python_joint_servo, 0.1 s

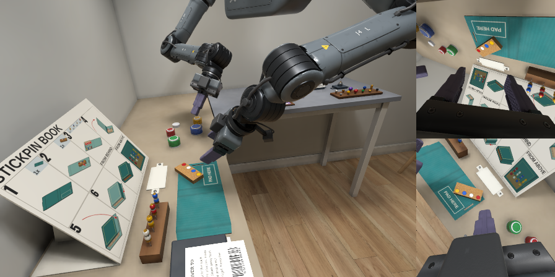R joints 39 18 -91 111 7 -88 50, 395 58 185, 63 8 -77, 47 -83 30, 0. L joints 26 56 -44 90 -55 9 57, 470 241 153, 18 -68 -71, 76 55 -35, 72. Torso joints 726. Base. Camera 748 651 453, -49 -73 -48, -80 59 -8
right.servo_j([0.687, 0.309, -1.581, 1.931, 0.120, -1.544, 0.866])
right.gripper.move(0.000)
left.servo_j([0.459, 0.971, -0.760, 1.578, -0.967, 0.160, 0.993])
left.gripper.move(0.072)
torso.move(0.726)
base.move(0.000, 0.000, 0.000)

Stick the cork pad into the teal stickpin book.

right.servo_j([0.801, 0.303, -1.778, 1.955, 0.106, -1.519, 0.920])
left.servo_j([0.665, 0.793, -0.956, 1.502, -1.120, -0.136, 0.859])
